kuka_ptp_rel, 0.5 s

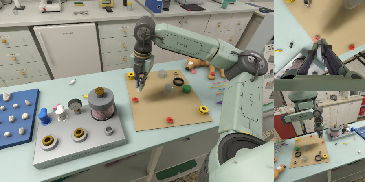R joints 47 105 -73 108 -70 101 105, 664 78 116, 1 0 -100, -64 -77 -1, 10. Torso joints 617. Base. Camera 192 255 558, 68 -24 -69, -28 -96 5

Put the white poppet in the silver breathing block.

PTP_REL {A1 -6.61, A2 5.16, A3 3.10, A4 9.07, A5 7.35, A6 -3.66, A7 16.91}
GRIP(7.3)
